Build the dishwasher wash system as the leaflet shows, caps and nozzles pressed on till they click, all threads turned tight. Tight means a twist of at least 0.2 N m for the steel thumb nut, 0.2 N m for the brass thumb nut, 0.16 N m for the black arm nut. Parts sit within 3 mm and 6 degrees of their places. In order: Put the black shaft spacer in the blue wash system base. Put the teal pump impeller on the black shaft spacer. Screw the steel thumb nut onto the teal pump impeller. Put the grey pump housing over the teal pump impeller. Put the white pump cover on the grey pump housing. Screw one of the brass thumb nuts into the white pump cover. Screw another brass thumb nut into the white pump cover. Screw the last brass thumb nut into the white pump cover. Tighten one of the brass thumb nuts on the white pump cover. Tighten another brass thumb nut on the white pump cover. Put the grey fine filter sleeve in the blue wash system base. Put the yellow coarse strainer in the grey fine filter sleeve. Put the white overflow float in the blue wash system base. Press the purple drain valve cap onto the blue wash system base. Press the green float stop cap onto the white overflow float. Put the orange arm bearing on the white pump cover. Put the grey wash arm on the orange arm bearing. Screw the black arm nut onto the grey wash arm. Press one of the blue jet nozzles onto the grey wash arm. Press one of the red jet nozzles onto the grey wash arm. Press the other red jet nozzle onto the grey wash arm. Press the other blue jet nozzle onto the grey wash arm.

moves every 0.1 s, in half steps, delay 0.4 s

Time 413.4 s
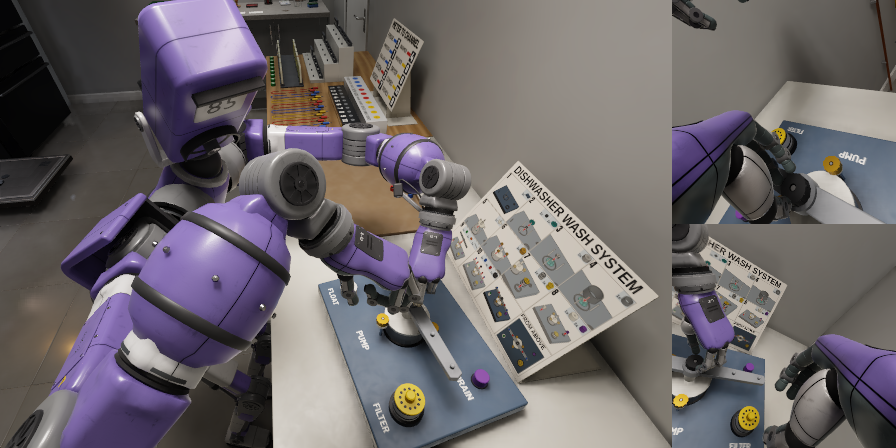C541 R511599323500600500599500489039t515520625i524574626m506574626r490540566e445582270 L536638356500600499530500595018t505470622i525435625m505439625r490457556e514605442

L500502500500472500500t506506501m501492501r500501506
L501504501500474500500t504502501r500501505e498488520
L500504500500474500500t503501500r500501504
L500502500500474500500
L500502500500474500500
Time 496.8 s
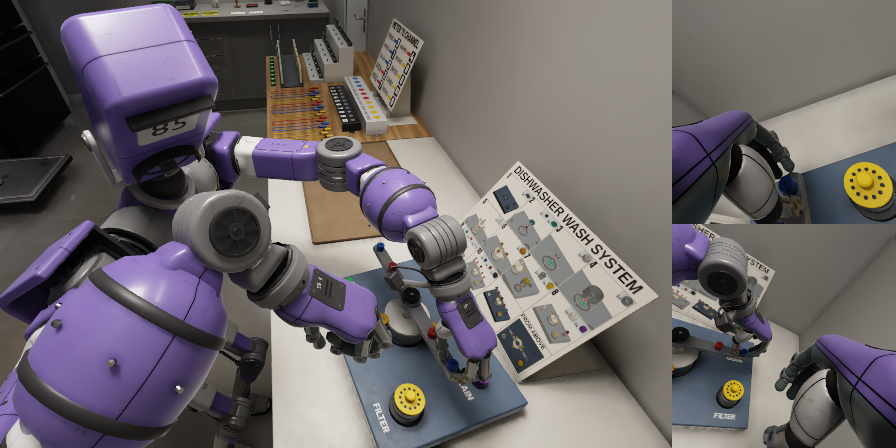C541 R500599306500600500599500489039t515520625i524574626m506574626r490540566e433582254 L547642320500600500446500584028t515475624i524432625m506432625r490458561e501598408

L500482500
L499468499
L499452499
L500446500
L501466501
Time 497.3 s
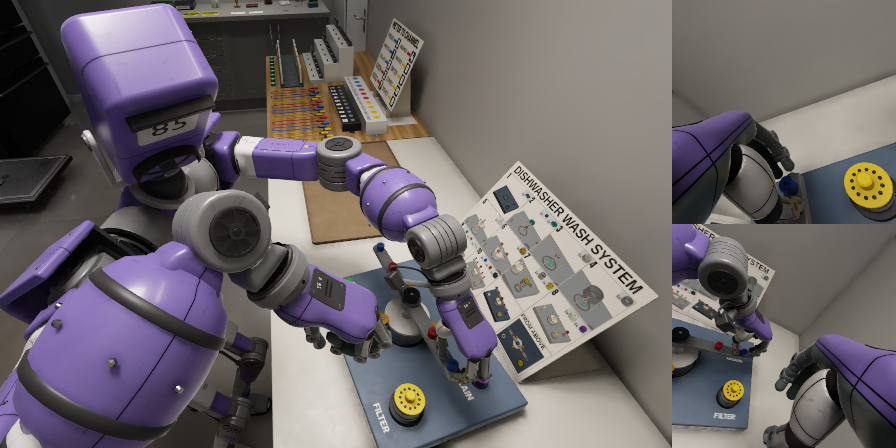C541 R500599306500600500599500489039t515520625i524574626m506574626r490540566e433582254 L547641320500600500446500584028t515475624i524432625m506432625r490460566e501597407

L500488500
hold
L500500500
L500496500t500503500i500497500m500497500
L500466500t500508500i500491500m500491500
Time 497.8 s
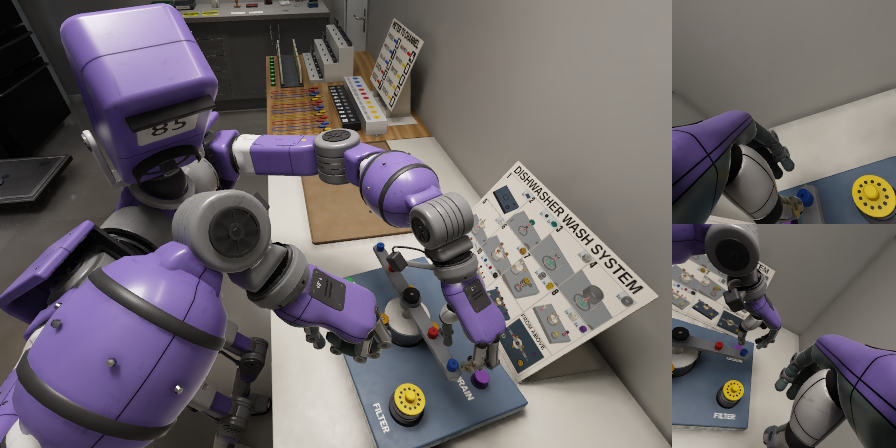C541 R500599306500600500599500489039t515520625i524574626m506574626r490540566e433582254 L547631320500600500446500584028t515475624i524432625m506432625r490460566e500593406

L500436500t500513500i500486500m500486500
L500426500t500516500i500484500m500484500e491458486
L500430500t500514500i500487500m500488500e486452485
L500446500m500493500e487458488
L501462501e490470491
